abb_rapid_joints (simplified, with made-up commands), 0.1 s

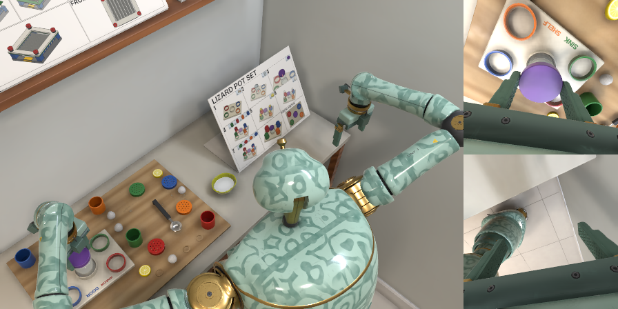R joints 40 130 -26 124 152 -94 39, 305 -458 185, -1 1 -100, 0 -100 -1, 110. L joints 111 77 -90 101 137 -123 96, 456 448 113, 0 0 -100, 49 -87 0, 62. Torso joints 259. Base. Camera -231 405 1199, 52 -37 -77, -58 -81 0
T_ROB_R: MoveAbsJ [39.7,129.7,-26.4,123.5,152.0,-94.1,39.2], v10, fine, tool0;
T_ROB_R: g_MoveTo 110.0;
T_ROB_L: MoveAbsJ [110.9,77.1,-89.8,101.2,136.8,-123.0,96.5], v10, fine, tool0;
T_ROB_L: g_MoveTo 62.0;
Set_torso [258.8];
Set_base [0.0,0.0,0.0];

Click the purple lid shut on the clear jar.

T_ROB_L: MoveAbsJ [110.8,77.0,-89.9,101.1,136.7,-122.9,96.5], v10, fine, tool0;
T_ROB_L: g_MoveTo 51.9;
